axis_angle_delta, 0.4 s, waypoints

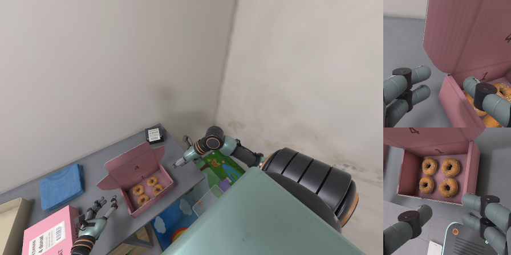R 394 -177 227, 36 51 -78, 21 -86 -46, 30, tips 0 -24 145, 12 23 147, -12 23 147. L 487 149 129, 79 -50 -35, -45 -87 21, 34, tips 0 26 146, 12 -25 147, -12 -25 146. Base. Head -38 45. Camera 118 -36 773, 56 -44 -70, -62 -79 1

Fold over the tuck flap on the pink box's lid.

right position: -0.5 0.1 0.2; rotation: -0.46 -0.88 0.10 0.4; gripper: 3.0; thumb: 0.0 0.0 0.0; index: 0.0 0.0 0.0; middle: 0.0 0.0 0.0
left position: -0.4 0.3 0.1; rotation: -0.28 -0.92 -0.28 0.3; gripper: 3.4; thumb: 0.0 0.0 0.0; index: 0.0 0.0 0.0; middle: 0.0 0.0 0.0
base: -0.6 -1.0 -2.5
head: 0.2 0.0
